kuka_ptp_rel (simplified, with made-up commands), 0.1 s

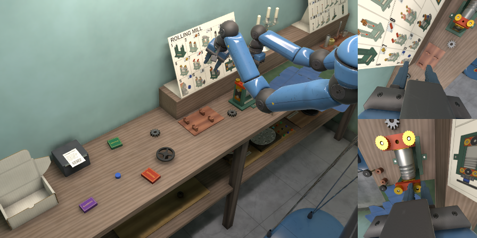R joints -9 49 51 0 -100 -83, 687 -117 153, 0 0 -100, 100 4 0, 19. L joints -4 43 90 0 -111 -69, 695 177 317, 39 -2 -92, -88 -30 -36, 44. Torso joints 757. Base. Camera -271 1177 1224, 57 -48 -67, -64 -77 1

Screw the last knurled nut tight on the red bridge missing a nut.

R: PTP_REL {A1 0.01, A2 -0.03, A3 0.08, A4 0.13, A5 -0.12, A6 11.29}
R: GRIP(0.0)
L: PTP_REL {A1 0.01, A2 -0.02, A3 0.06, A4 0.01, A5 -0.03, A6 0.00}
